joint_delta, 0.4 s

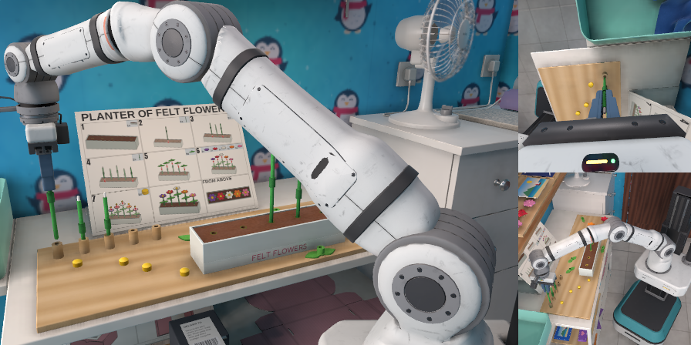R joints 32 49 54 0 77 -57, 653 -368 172, 1 0 -100, 42 -91 0, 6. Torso joints 395. Base. Camera 269 420 454, -2 -95 -31, -100 2 1

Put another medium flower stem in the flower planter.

R536359716500426463501 B500500500
